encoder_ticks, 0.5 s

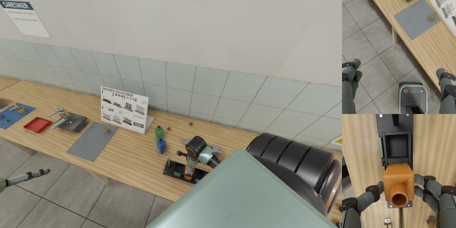R joints -26 18 123 16 -95 62, 278 -295 942, 0 -1 -100, 61 -80 1, 45, tips 0 -31 145, 12 31 146, -12 31 147. L joints 17 29 126 35 -112 110, 501 302 1207, 42 -6 -91, -2 -100 5, 126, tips 0 75 145, 12 -74 147, -12 -74 147. Torso joints 916. Base. Head -35 47. Camera 117 -46 1677, 55 -39 -73, -58 -82 0
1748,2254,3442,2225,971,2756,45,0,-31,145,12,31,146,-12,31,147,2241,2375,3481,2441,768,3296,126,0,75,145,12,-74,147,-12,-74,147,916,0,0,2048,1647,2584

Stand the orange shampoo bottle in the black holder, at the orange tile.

1754,2291,3503,2261,914,2795,60,0,-41,146,12,40,146,-12,40,147,2241,2375,3481,2441,768,3295,126,0,75,145,12,-74,147,-12,-74,147,916,0,0,2048,1647,2584
